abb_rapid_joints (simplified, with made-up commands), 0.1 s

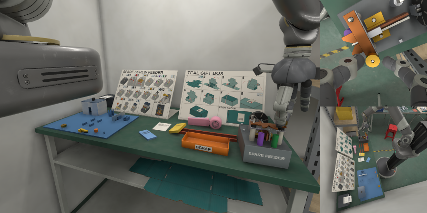R joints 43 50 -6 83 -7 54 -43, 490 -468 954, 0 0 -100, 92 -40 0, 30, tips 0 -28 176, 30 123 158, 0 26 178, -30 123 159. Torso joints 870. Base. Camera -98 -325 1130, 87 40 -27, 42 -91 -1
MoveAbsJ [43.3,50.4,-6.3,83.3,-7.5,54.3,-42.7], v10, fine, tool0;
g_MoveTo 30.3;
Set_thumb [0.0,-27.8,176.0];
Set_index [30.3,122.9,158.4];
Set_middle [0.0,25.8,178.1];
Set_ring [-30.3,123.1,158.5];
Set_torso [870.5];
Set_base [0.0,0.0,0.0];

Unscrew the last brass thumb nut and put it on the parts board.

MoveAbsJ [38.7,51.1,-13.2,83.2,-0.7,55.4,-19.7], v300, fine, tool0;
g_MoveTo 30.5;
Set_thumb [0.0,-27.9,176.0];
Set_index [30.3,124.3,156.8];
Set_middle [0.0,25.4,178.0];
Set_ring [-30.3,124.6,156.9];
